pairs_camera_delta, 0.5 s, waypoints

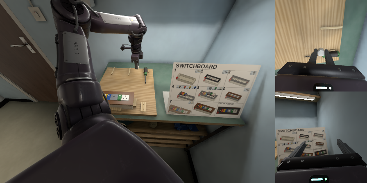R 441 91 214, 36 -64 69, 93 18 -32, 110. L -5 -194 702, 4 57 82, 20 -81 55, 25. Base. Head 50 47. Camera 1366, 0 -68 -73

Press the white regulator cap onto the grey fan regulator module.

R: position x=+0 y=+0 z=+0 rotation rx=-0.1 ry=+0.1 rz=+0.0 | L: position x=-91 y=+127 z=-125 rotation rx=+5.7 ry=-3.2 rz=-4.0 grip=-25 | base forward=+0 left=+0 turn_left=+0.0
